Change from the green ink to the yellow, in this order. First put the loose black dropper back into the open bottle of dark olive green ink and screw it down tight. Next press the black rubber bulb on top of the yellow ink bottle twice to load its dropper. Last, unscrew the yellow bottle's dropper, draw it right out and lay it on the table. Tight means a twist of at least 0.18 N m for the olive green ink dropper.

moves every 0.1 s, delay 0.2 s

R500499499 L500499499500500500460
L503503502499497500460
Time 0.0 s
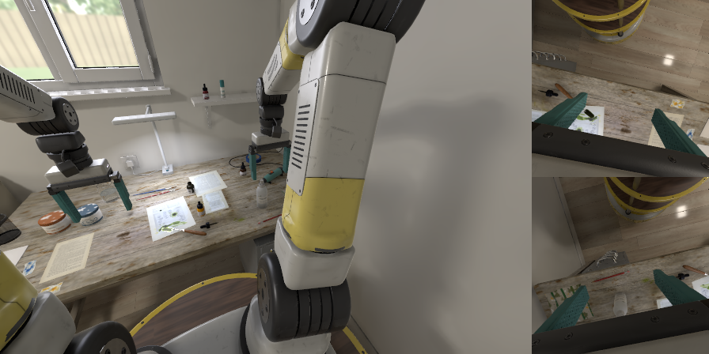C532 R505589399500600500408500460110e525485321 L388594355500600500408500460110e419486283

L508508506498493499460
L515517514496486498500
L523526523495478496460
L529532529494472495479
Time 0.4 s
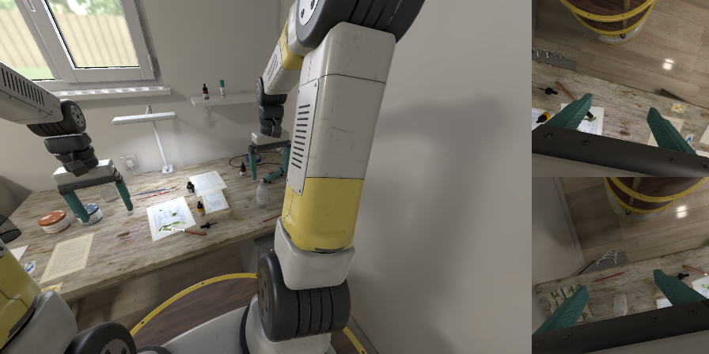C532 R505589399500600500408500460110e525485321 L390597358501600498412500453083e419487285

L532534532494470494500
L533535533495469493500
L532535533496469492500
L533535533497469491500
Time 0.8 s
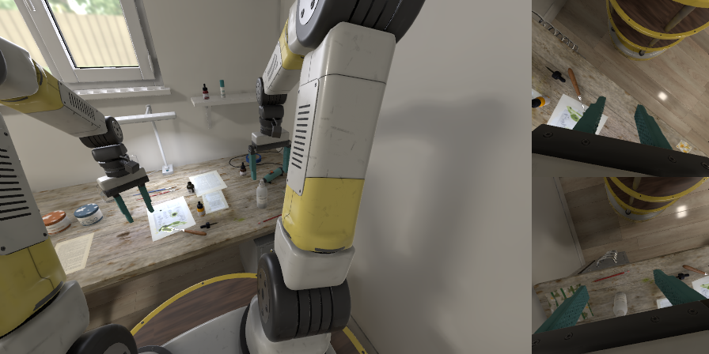C532 R505589399500600500408500460110e525485321 L402609369510599491435500424051e417494304

L533535534498469490500
L532535536499469490500
L532535536500469490500
L531534536501470491500
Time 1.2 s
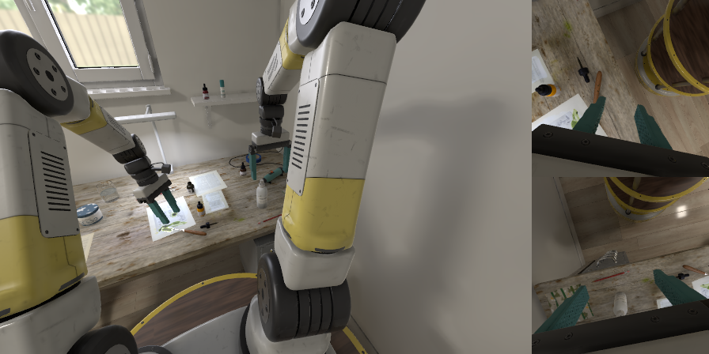C532 R505589399500600500408500460110e525485320 L418627386529596494482500402051e417505322

L529532535502471491500
L524525529503476493500
L515517519503483496500
L508508510503490497500
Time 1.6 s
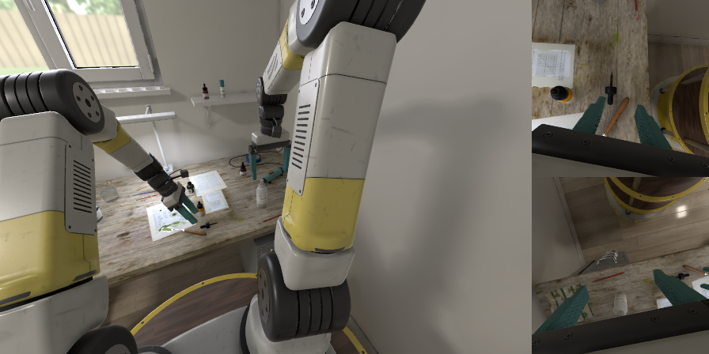C532 R505589399500600500408500460110e525485320 L430641400540591508521499402051e416516333

L502502503
hold
hold
hold
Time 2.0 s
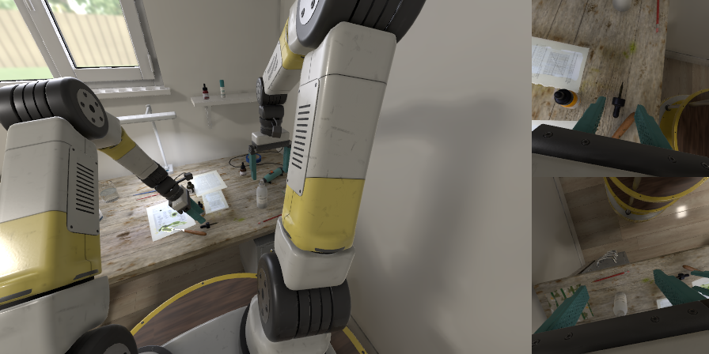C532 R505589399500600500408500460110e525485320 L434646406542589517538500407051e415520335

hold
hold
L500498499
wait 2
L500500499500500500486
L501503499
L503508500
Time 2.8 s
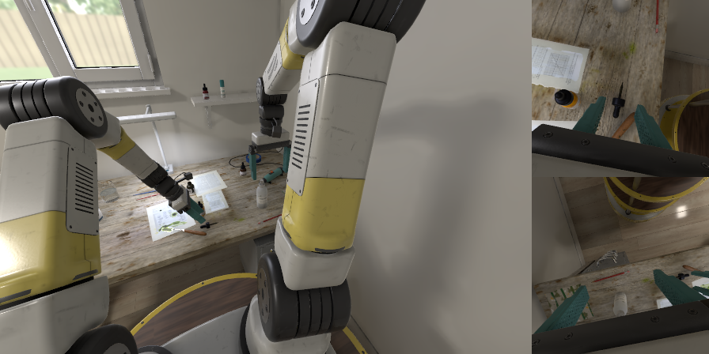C532 R505589399500600500408500460110e525485320 L434645406542589517538500407051e415519335

L505515502
L506520503
L505522503
L504520502
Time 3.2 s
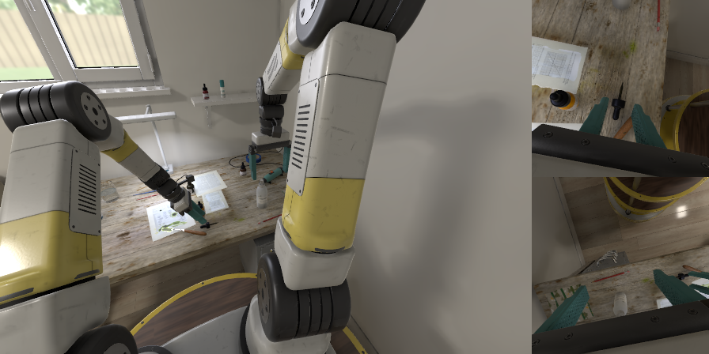C532 R505589399500600500408500460110e525485320 L436649407542589517538500407037e414522337

L503516501
L502512500
L501508500
L501504499
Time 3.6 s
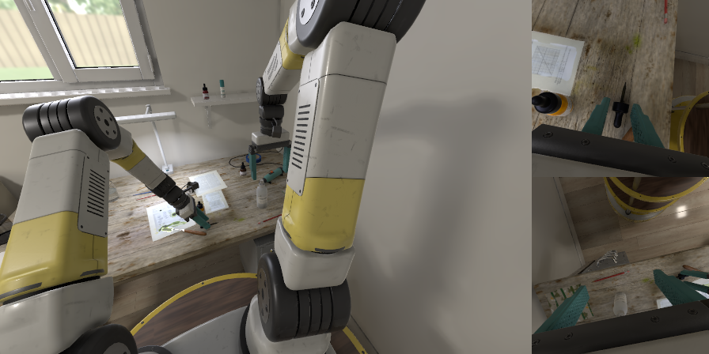C532 R505589399500600500408500460110e525485320 L438658408542589517538500407037e414528341

hold
L500500499
hold
hold
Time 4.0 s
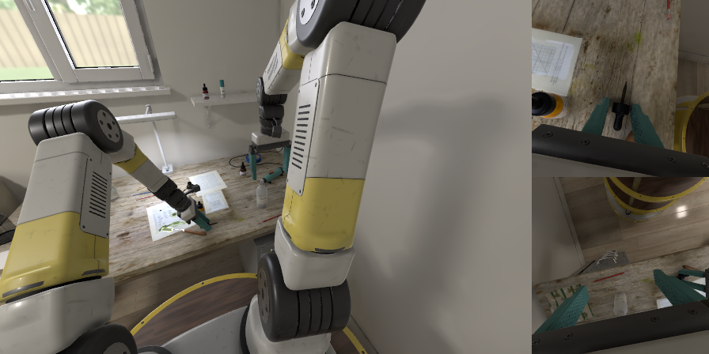C532 R505589399500600500408500460110e525485320 L438661408542589517538500407037e413530342

L500499498500500500463
hold
hold
hold
hold
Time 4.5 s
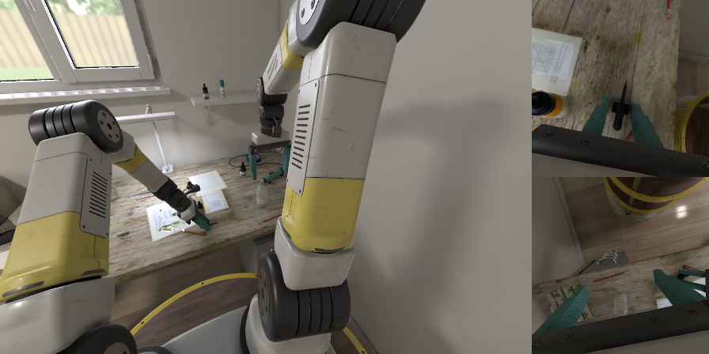C532 R505589399500600500408500460110e525485320 L438661408542589517538500407037e413530342

hold
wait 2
R500500499500500500460 L499494500500501501500
R500500499500500500460 L497486502499503502500
R500499498500500500460 L495474505499506504500
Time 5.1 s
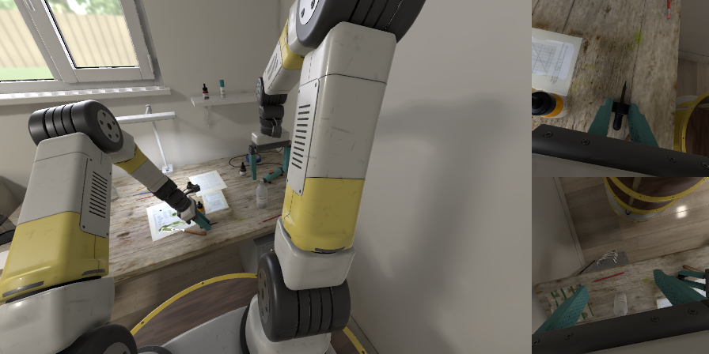C532 R505589399500600500408500460110e525485320 L438661408542589517538500407027e413530342

R500499499500499500460 L493464509498510506500
R496500500500495500460 L490456513497515509500
R491502502500489500474 L487454516498519511500
R484505505501480500500 L485459518498521512500
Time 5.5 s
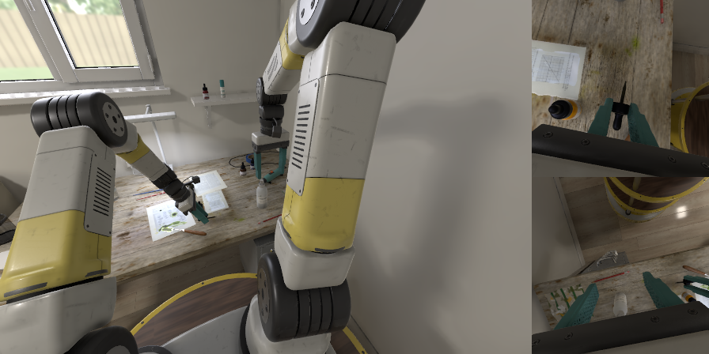C532 R505589399500600500408500460076e525485321 L436653410539591514531501405027e420525341

R478507508501472500500 L483468520499522513500
R474508509500467500500 L483481521501523514500
R473508509500465500500 L483491523502524514500
R472508509500464500500 L482497524503524515500
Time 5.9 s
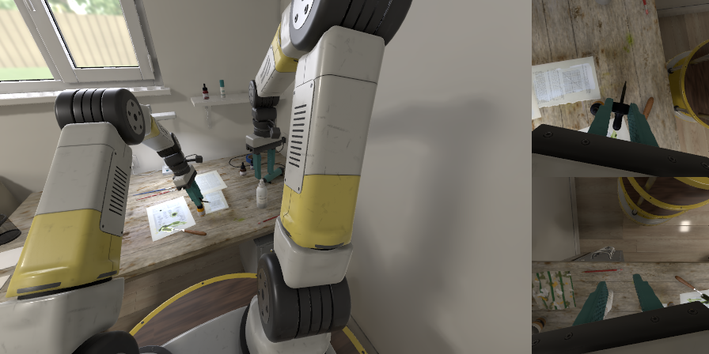C532 R499591402500600500424500435044e523486325 L429633419523597500498500400027e429524343

R472508509500464500500 L482499524505524514500
R472508509500464500500 L483500525506524513500
R472509509500464501500 L483499526507524513500
R472509509501464501500 L483500526509524513500
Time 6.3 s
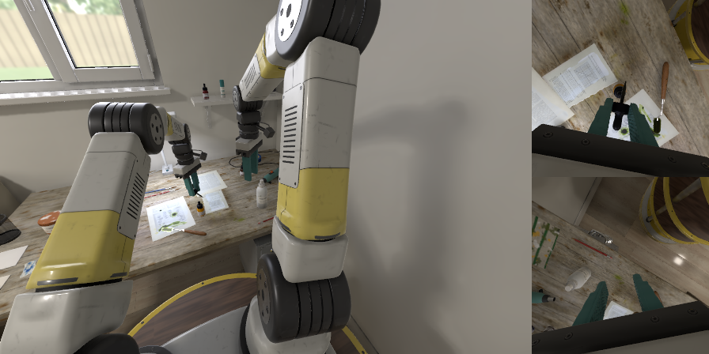C532 R487595406500600500469500405044e520489333 L422631429501600499462500407027e434531348

R472508509501464500500 L483499526510524512500
R472508509500464500500 L484499527511524510500
R472509510500464500500 L485500527512524509500
R472509510501464501500 L485500527513524508500
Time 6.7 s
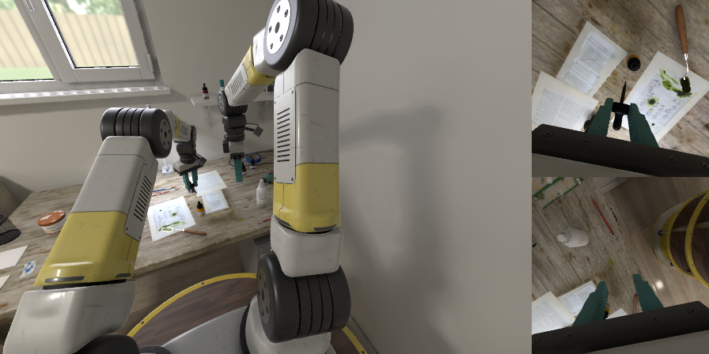C532 R474599411500600500524500403044e516494342 L414631441485598514431500428027e436533349

R472508509501465501500 L486499527513524507500
R473508509500465500500 L487499528513524506500
R472508509500464500500 L487500528514524504500
R472509509501464500500 L488501527515525502500
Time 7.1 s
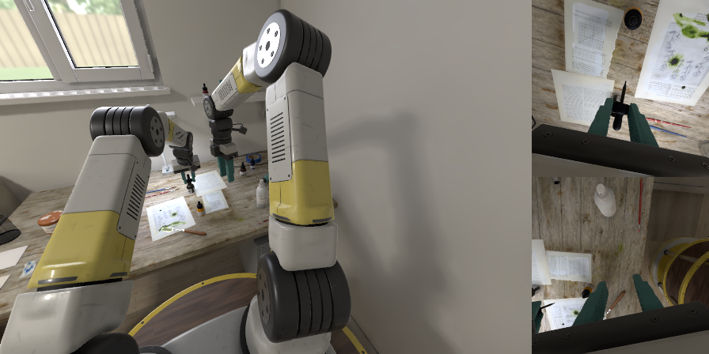C532 R462603416500600500571500430044e512500352 L408631454482591538409500458027e432533348

R472509509501464500500 L489500526515525501500
R473508509500466501500 L490500526515523500500
R476507508500469501500 L491500525514522499500
R483505506500476500500 L491503520511517498500
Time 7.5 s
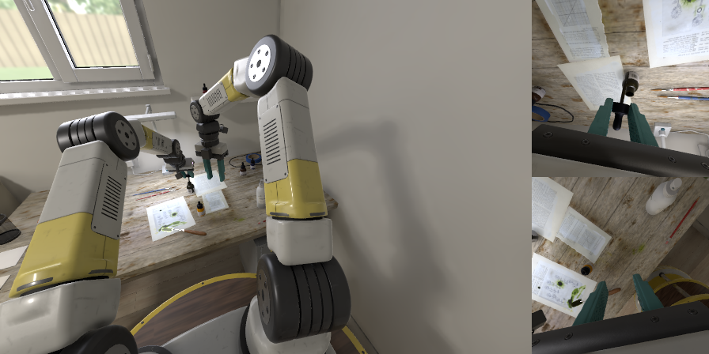C532 R450607420501600500597499478044e507508361 L403632467496580560400500494027e414538347

R489503503500485500500 L491506515508511498500
R495501501500493500500 L495508509505506499500
R499500500 L497507504
hold
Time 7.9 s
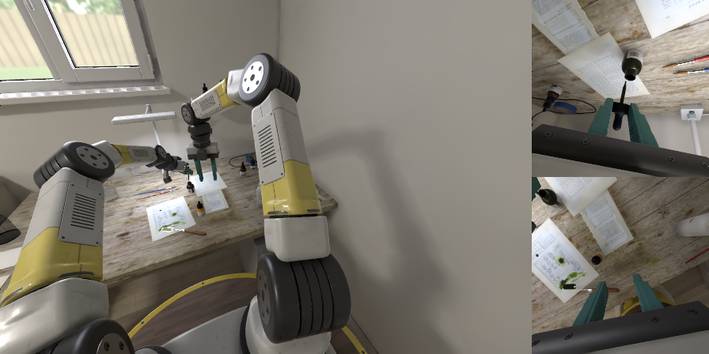C532 R442610423500600500599500512044e504514367 L400633476513570570402500518027e396556345

hold
hold
R501499499 L501500499
hold
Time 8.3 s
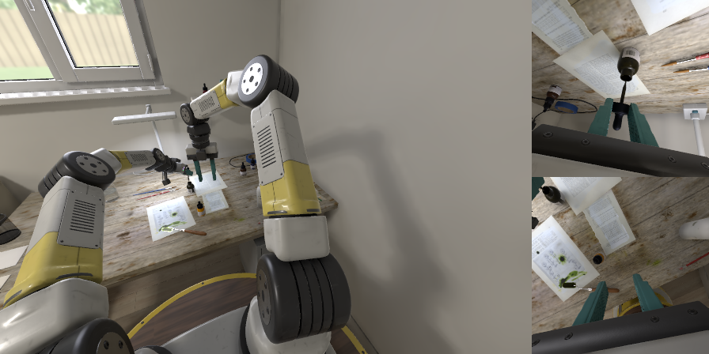C532 R441610424500600500599500516044e503515367 L398636478516568572402500522027e395560346

hold
hold
R501499498
L501498498
hold
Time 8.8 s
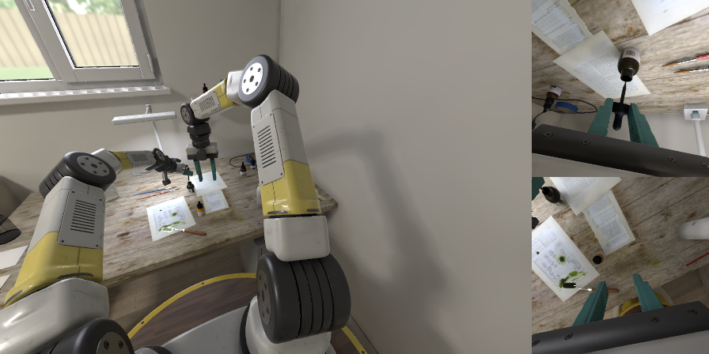C532 R442610424500600500599500516044e504514367 L398636478516568572402500522027e395560346

hold
hold
L500504500
L500510500501500499500
L500515498
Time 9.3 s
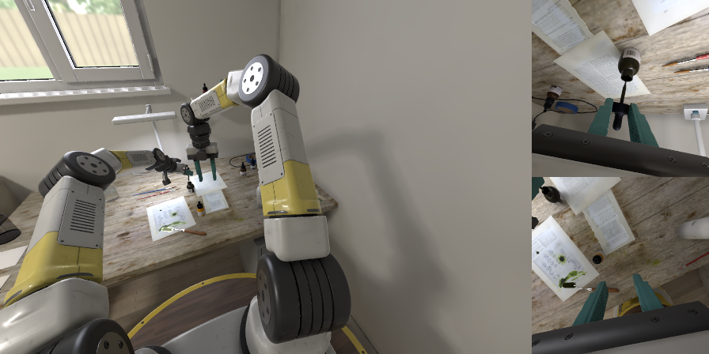C532 R442610423500600500599500516044e504514367 L398636478516568572402500522027e395560346

L499517496501500500500
L500515496
L501513496
L500509497
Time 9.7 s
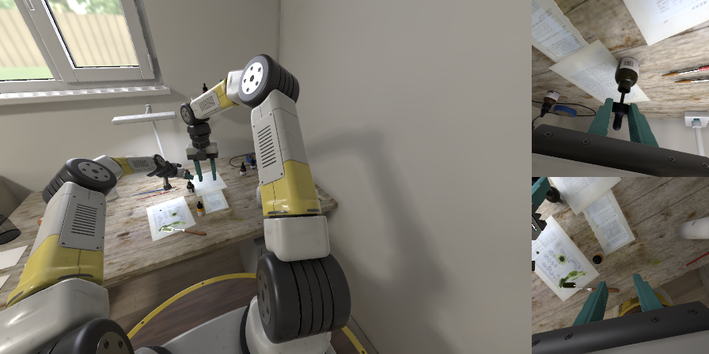C532 R442610423500600500599500516044e504514367 L398643477516567572402500522027e394564346

L500507497501500500500
L500504496503500500500
L500502495506500499500
L500501496508500498500
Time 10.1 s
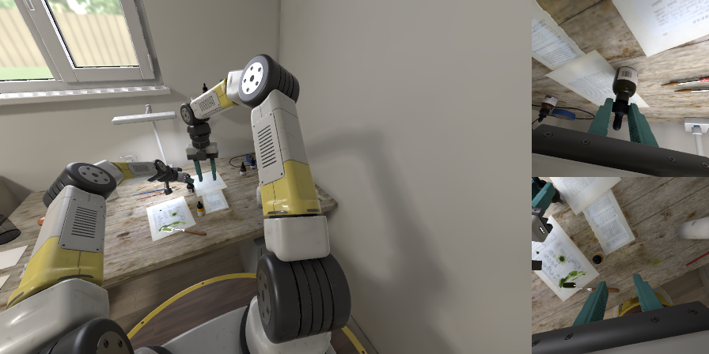C532 R442610423500600500599500516044e504514367 L398647477516567573402500522027e393567346

L501502497510501497500
L501503499513501497500
L500502500515500497500
L500500500510499498500
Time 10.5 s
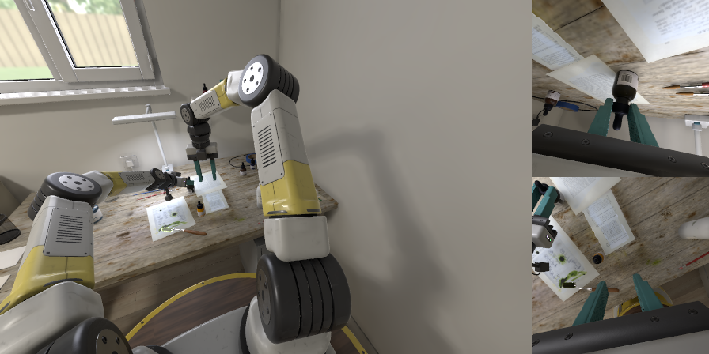C532 R442610423500600500599500516044e504514367 L398648476518558579402500522027e386571341

L500499499
hold
hold
L501499499500500500529
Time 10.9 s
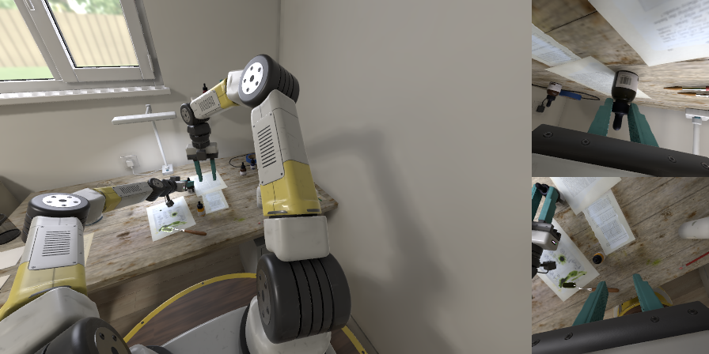C532 R442610424500600500599500516044e504514367 L398649476519546587402500521027e379581336

hold
hold
hold
L500498499
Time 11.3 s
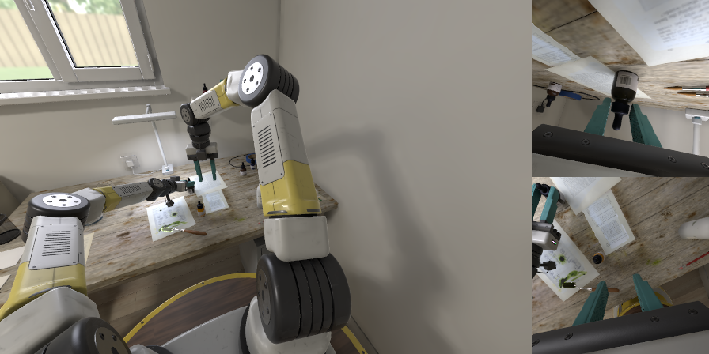C532 R442610423500600500599500516044e504514367 L398649476519546587402500521044e379581336

hold
L500499499
L501502499
L501504499
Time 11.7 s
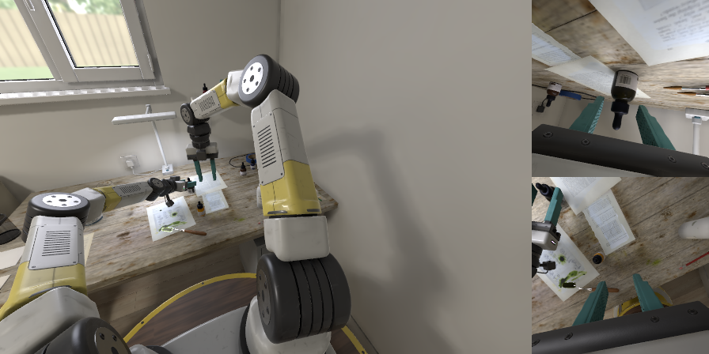C532 R442610423500600500599500516044e504514367 L398649476519546587402500521056e379581336

L501509500499500500500
L501514500498500501500
L502516500498501501500
L501515501498500501500
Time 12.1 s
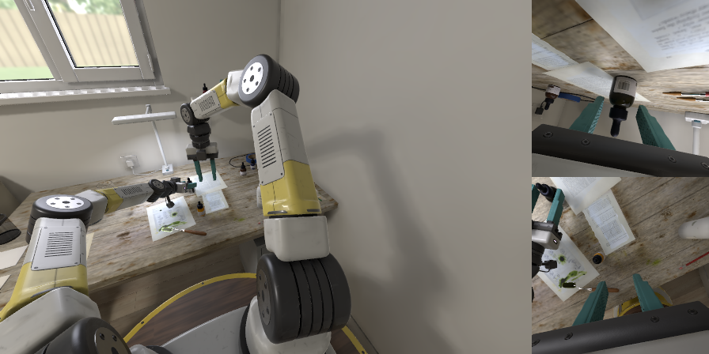C532 R442610424500600500599500516044e504514367 L398651476519546586402500521056e379583337

L500512500498500500500
L501508499
hold
hold
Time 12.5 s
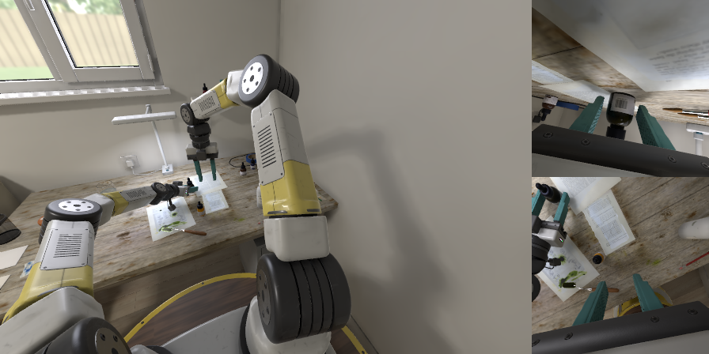C532 R442610423500600500599500516044e504514367 L398659477519550585402500522056e382587339

hold
L501499499
hold
hold
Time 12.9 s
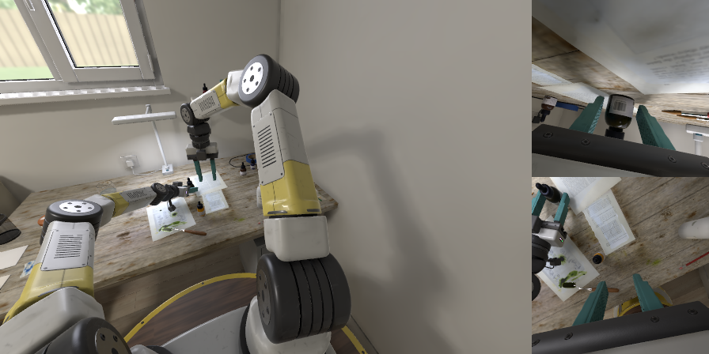C532 R442610423500600500599500516044e504514367 L398659477519550585402500522056e382588339

hold
hold
hold
hold
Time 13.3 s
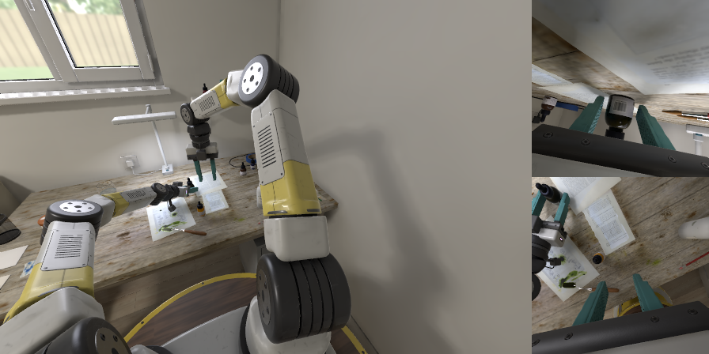C532 R442610423500600500599500516044e504514367 L398659477519550585402500522056e382588339

hold
hold
hold
hold
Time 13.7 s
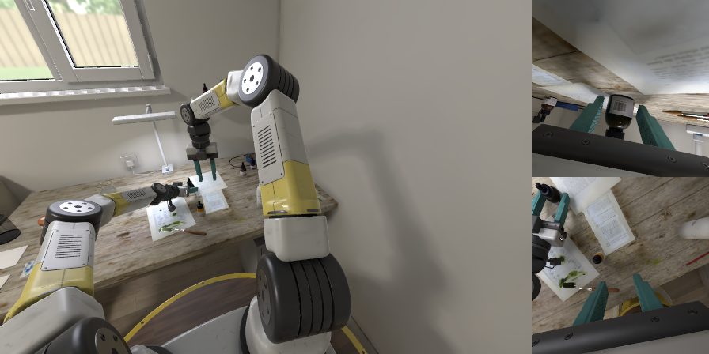C532 R442610423500600500599500516044e504514367 L398659477519550585402500522056e382588339

L501499499500500500460
L501499499500500500460
L500499499500500500460
hold
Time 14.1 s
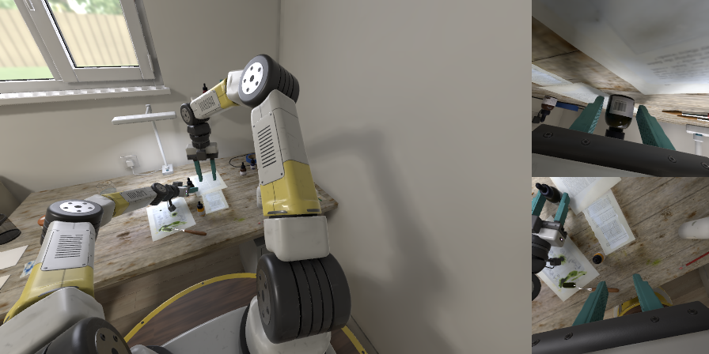C532 R442610423500600500599500516044e504514367 L398660477519550585402500522056e382588339

hold
L501498499500500501460
L501498499500500501490
L501499499500500500490
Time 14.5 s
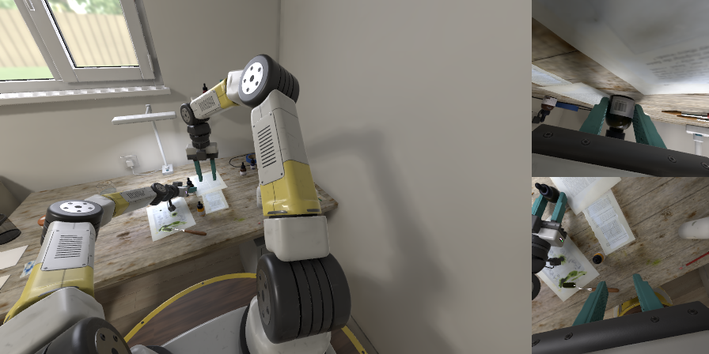C532 R442610423500600500599500516044e504514367 L398660477519550585402500522041e382588339

L501498499500500500490
hold
hold
L500499499
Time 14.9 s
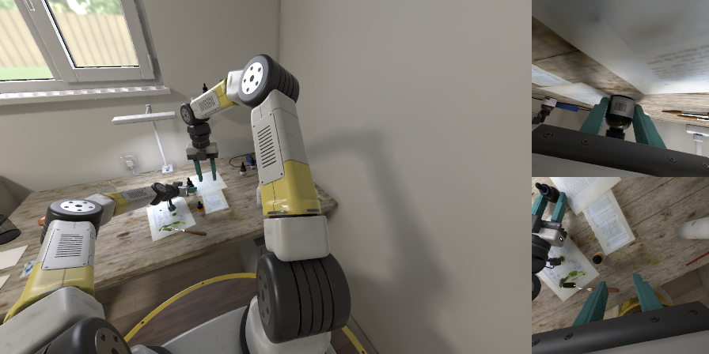C532 R442610423500600500599500516044e504514367 L398660477519550584402500522041e383588339

hold
hold
hold
hold
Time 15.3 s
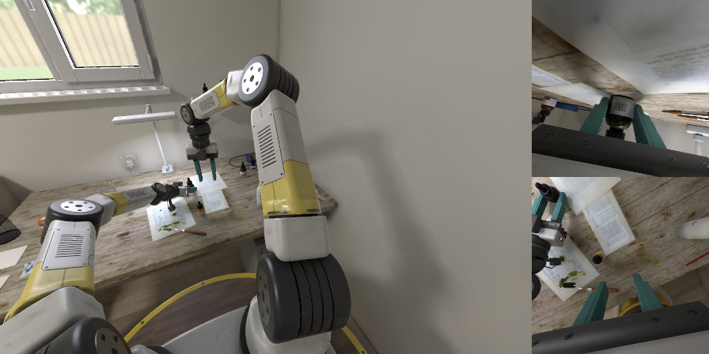C532 R442610423500600500599500516044e504514367 L398660477519550584402500522041e383588339

hold
hold
R496501500501499500500 L501494497
R489505503501498500500 L502490494
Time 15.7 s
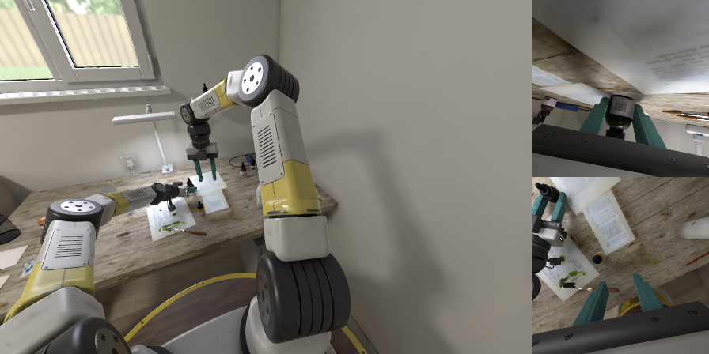C532 R442610423500600500599500516044e504514367 L398660477519550584402500522041e383588339

R480509507500497500500 L504486486
R473513510500496501500 L507485477
R468515511500495501500 L508487468
R467515512500495500500 L511492460
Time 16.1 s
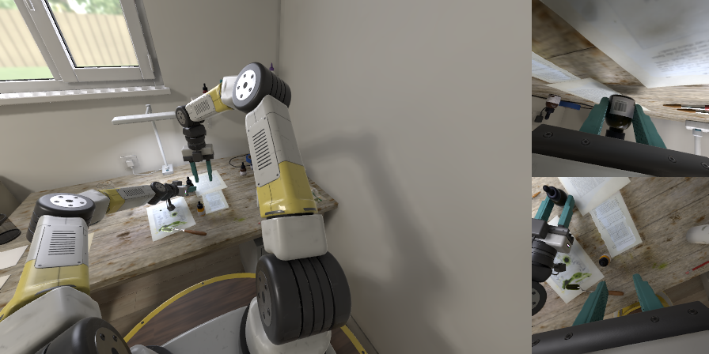C532 R435613426500600500598500519044e500518369 L399656473519550585402500522041e380582337

R466516512501495500500 L511496456
R467516512501496500500 L512497455
R468516512501496500500 L512497456
R470518512501496501500 L511497460
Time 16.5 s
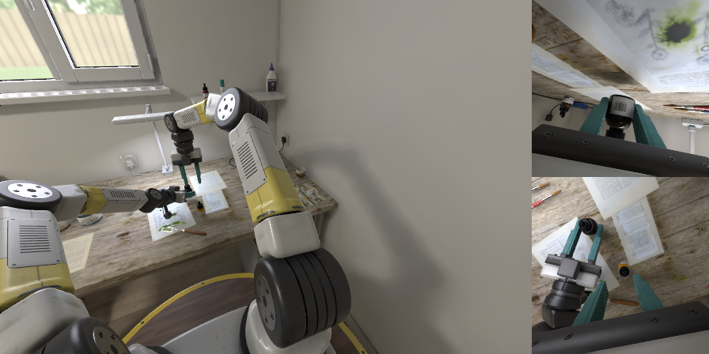C532 R422620431500600500597500526044e487531375 L403653458518550585402500522041e373568329

R477524509500496501500 L509498471
R485530505 L507498482
R493531502501499500500 L504499491
R499528500 L502499497
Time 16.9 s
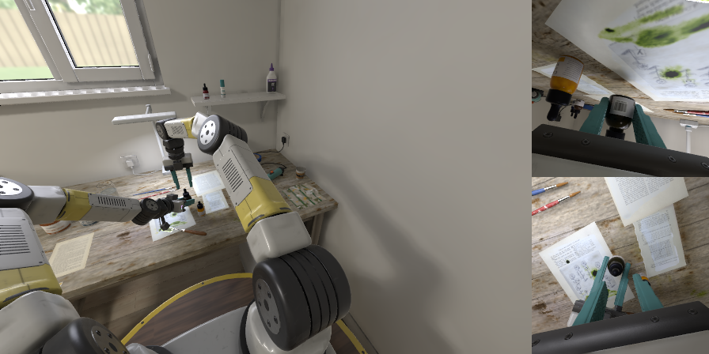C532 R407632436500600499595500532044e472549376 L406654439519550584402500522041e367562321

R501520500
R501511499
R501504499
R502500499
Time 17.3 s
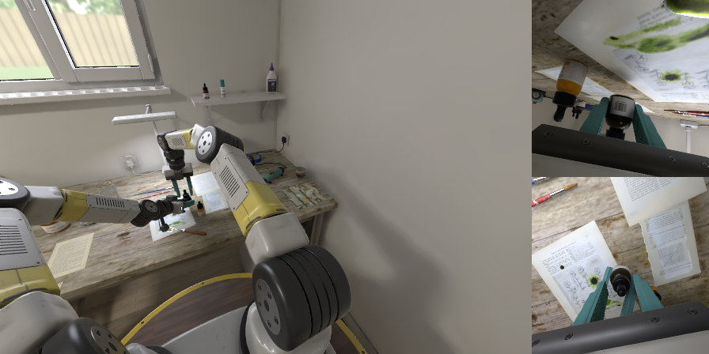C532 R407641437500600500595500533044e470555378 L408652439519550584402500522041e368559321

hold
hold
hold
hold
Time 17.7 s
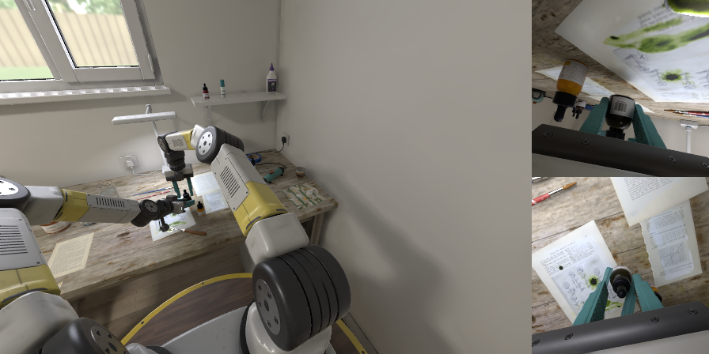C532 R407642437500600500595500532044e470555378 L408652439519550584402500522041e368559321

hold
hold
hold
R501499499500500500481
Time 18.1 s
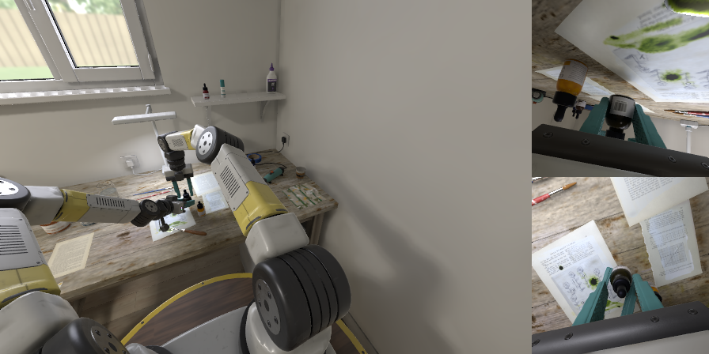C532 R407642437500600500595500532044e470555378 L408652439519550584402500522041e368559321

hold
hold
hold
hold
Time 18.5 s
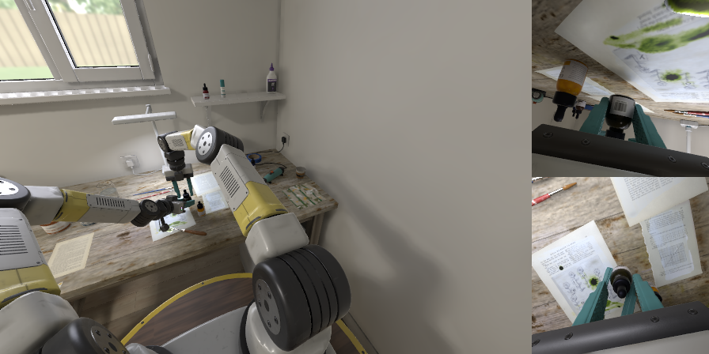C532 R407642437500600500595500532044e470555378 L408652439519550584402500522041e368559321

hold
hold
R501499498500514501500
R501499498500536501500
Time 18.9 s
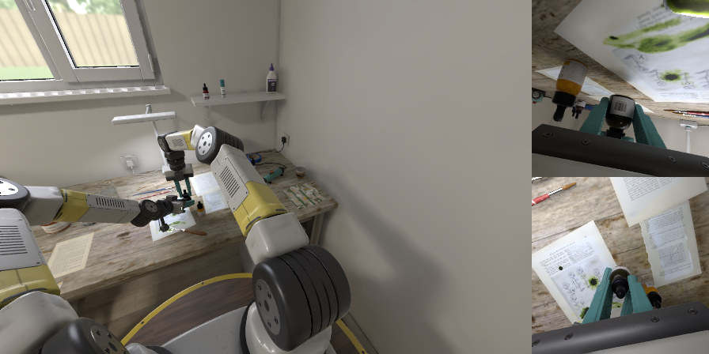C532 R407642437501600500595499532028e470555378 L408652439519550584402500522041e368559321

R500499498500549500500
R500500498500553500500
R500500498500554501500
R500499499500554500500 L502499500500500500500
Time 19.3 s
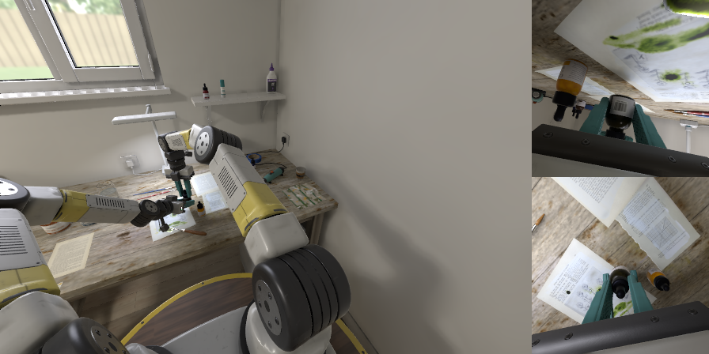C532 R407642437501600500597499478028e469554377 L408652439519550585402500522041e368559321

R500499499500553500500
R500499498501553500500
R500499498501554500500 L502498499
R500499499501554501500
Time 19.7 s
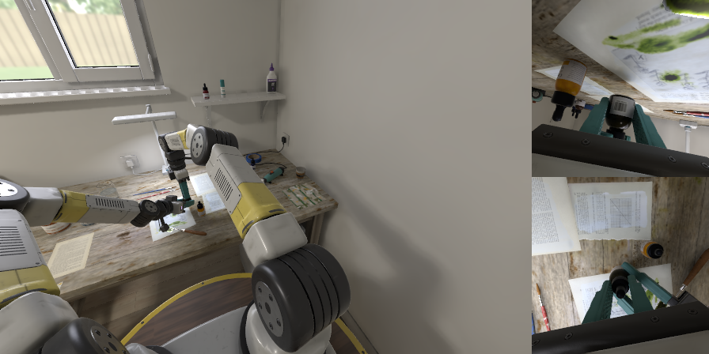C532 R407642437500600500551499414028e467553375 L407652439519550585402500522041e367560321

R500499499500553501500
R501500499500553500500
R500500499501554500500 L502499499
R500499499501554500500
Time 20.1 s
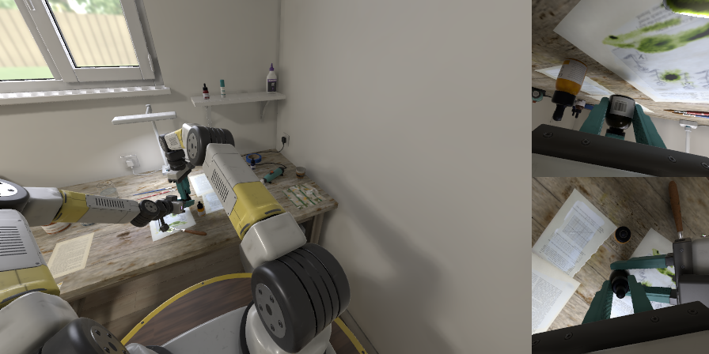C532 R407642437500600499472499404028e465551374 L407652439519550584402501522041e367560321

R500499500500553500500
R500499500500553500500
R501500500501554500500
R501499499501554500500
